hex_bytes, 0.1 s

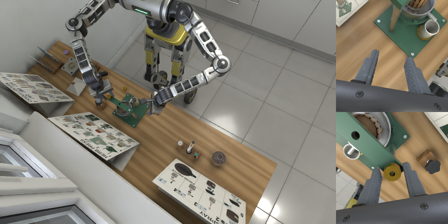R -470 948 470, 0 100 0, -91 0 -42, 36. L -236 977 390, -57 82 0, 1 0 100, 44. Base. Camera 1128, -12 93 35, 99 13 0

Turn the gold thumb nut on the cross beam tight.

7FE7FC8008017FF554AB28008008008008008009A2800800800
